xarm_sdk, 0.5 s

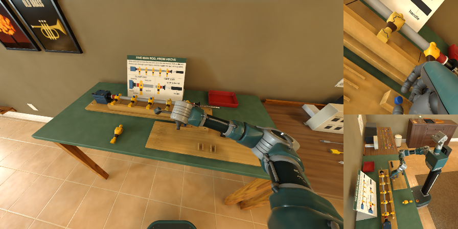R 561 -50 40, 0 0 -100, 98 -18 0, 12, tips 18 28 107, 17 66 108, 7 44 72, -10 41 63, -22 40 57. Base. Head 0 44. Camera 144 -11 530, 71 0 -70, 0 -100 -1
arm.set_servo_cartesian([561.4, -49.6, 39.8, -179.7, -0.1, 79.6])
arm.set_gripper_position(105)
arm.move_thumb(17.8, 28.4, 106.5)
arm.move_index(17.3, 66.4, 107.9)
arm.move_middle(6.5, 44.0, 71.9)
arm.move_ring(-10.0, 41.2, 63.5)
arm.move_little(-21.8, 39.7, 57.3)
base.move(0.0, 0.0, 0.0)
head.move(-0.1, 44.0)

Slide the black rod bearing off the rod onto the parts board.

arm.set_servo_cartesian([573.6, -59.5, 117.9, -179.8, -0.1, 79.7])
arm.set_gripper_position(107)
arm.move_thumb(17.7, 28.3, 106.4)
arm.move_index(17.0, 66.4, 108.1)
arm.move_middle(6.5, 43.6, 73.8)
arm.move_ring(-10.0, 40.1, 65.5)
arm.move_little(-21.5, 39.4, 58.5)
base.move(-0.1, 0.0, 0.0)
